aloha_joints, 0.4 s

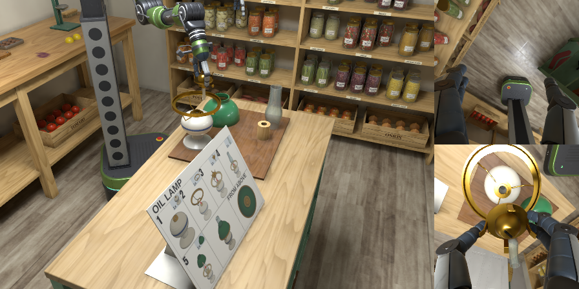R joints 69 19 89 -7 -69 -162, 291 -750 290, 9 3 -100, -9 100 2, 63, tips 0 -40 144, 12 41 147, -12 40 147. L joints 6 45 40 40 -88 80, 718 220 256, 4 0 -100, 0 -100 0, 126, tips 0 75 145, 12 -74 147, -12 -74 147. Torso joints 844. Base. Camera 43 -2011 886, 19 80 -57, 97 -23 0
[0.113, 0.785, 0.698, 0.698, -1.544, 1.400, 1.00, 0.000, 0.075, 0.145, 0.012, -0.074, 0.147, -0.012, -0.074, 0.147, 1.196, 0.340, 1.545, -0.118, -1.208, -2.819, 0.50, 0.000, -0.040, 0.144, 0.012, 0.041, 0.147, -0.012, 0.040, 0.147, 0.844, 0.000, 0.000, 0.000]

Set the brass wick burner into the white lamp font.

[0.113, 0.788, 0.693, 0.698, -1.541, 1.398, 1.00, 0.000, 0.075, 0.145, 0.012, -0.074, 0.147, -0.012, -0.074, 0.147, 1.259, 0.322, 1.496, -0.097, -1.139, -2.850, 0.39, 0.000, -0.004, 0.134, 0.012, 0.011, 0.140, -0.012, 0.010, 0.140, 0.844, 0.000, 0.000, 0.000]
